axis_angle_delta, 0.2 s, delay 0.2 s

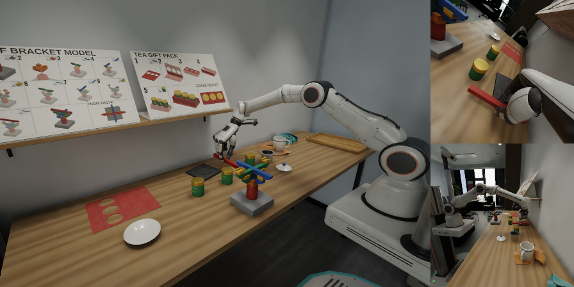R 745 205 66, 0 0 -100, -1 100 0, 0, tips 21 53 176, 23 84 178, 10 63 90, -14 59 80, -31 59 73. Base. Camera -115 841 536, 79 -52 -34, -55 -83 -1

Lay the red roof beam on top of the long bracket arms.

position: -5.4 -0.9 4.2; rotation: 0.01 -0.09 -1.00 13.6; thumb: 0.2 1.4 -0.5; index: 0.2 -1.5 -0.5; middle: 0.0 0.2 -0.1; ring: 0.0 0.1 -0.1; little: 0.0 0.0 -0.1
base: 0.0 0.0 0.0
